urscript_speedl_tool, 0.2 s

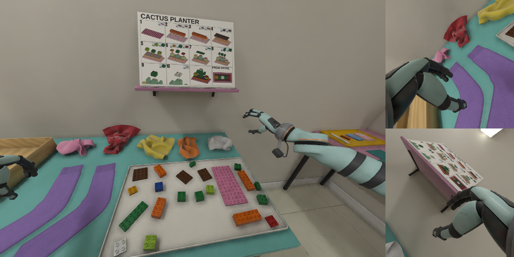R 245 240 468, -38 58 71, -38 -80 45, 53, tips 13 7 105, 18 72 105, 3 72 105. L -426 319 216, 0 100 0, 33 0 -95, 53, tips 13 -6 104, 18 -72 106, 3 -72 105. Base. Head -15 18. Camera 504, 3 51 86, 100 -6 0

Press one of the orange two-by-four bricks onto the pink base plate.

speedl(in_tool([-0.024, -0.145, 0.116, 0.96, -0.17, 0.25]), a=5) # right
rq_move(87) # right
set_thumb([0.000, 0.000, 0.000]) # right
set_index([0.000, 0.000, 0.000]) # right
set_middle([0.000, 0.000, 0.000]) # right
speedl(in_tool([0.000, 0.000, 0.000, 0.00, 0.00, 0.00]), a=5) # left
rq_move(87) # left
set_thumb([0.000, 0.000, 0.000]) # left
set_index([0.000, 0.000, 0.000]) # left
set_middle([0.000, 0.000, 0.000]) # left
set_base([0.000, 0.000, 0.00])
set_head([0.00, 0.00])
